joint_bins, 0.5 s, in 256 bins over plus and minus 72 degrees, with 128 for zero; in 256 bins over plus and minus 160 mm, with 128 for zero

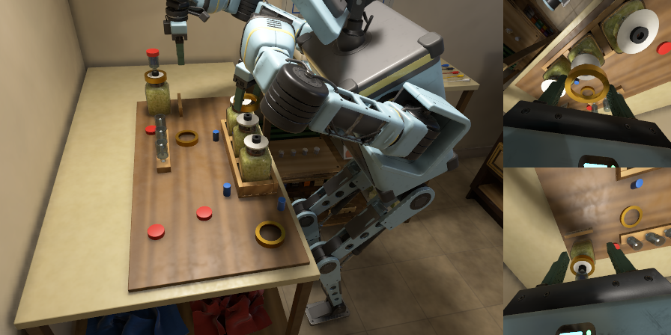R joints 135 52 -84 87 98 -107 38, 546 -343 235, 1 0 -100, 1 100 0, 70. L joints 143 12 -86 110 -74 84 -131, 383 -44 226, 12 -13 -98, 77 64 1, 74. Torso joints 356. Base. Camera 595 833 735, -20 -74 -64, -97 22 5

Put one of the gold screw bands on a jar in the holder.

128 128 128 128 128 128 128 163 126 128 126 132 125 126 132 141 128 128 128 128
